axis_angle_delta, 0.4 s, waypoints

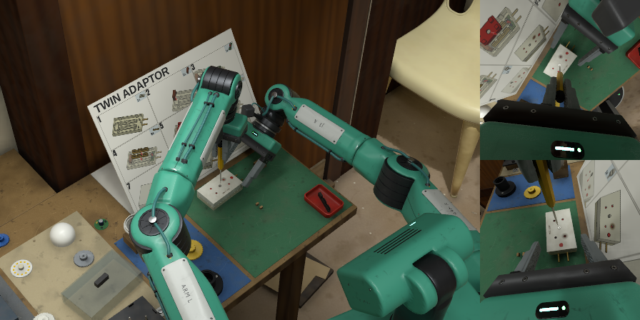R 764 -39 41, -27 74 -61, 94 34 0, 76. L 748 3 147, 0 0 -100, -74 -67 0, 14. Camera -382 518 1493, 60 -30 -74, -43 -90 2

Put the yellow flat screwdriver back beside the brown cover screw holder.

right position: 0.5 -3.7 6.7; rotation: -0.85 -0.32 -0.41 3.0; gripper: 4.2
left position: -0.2 -0.4 1.1; rotation: -0.66 0.10 0.75 12.2; gripper: 0.0
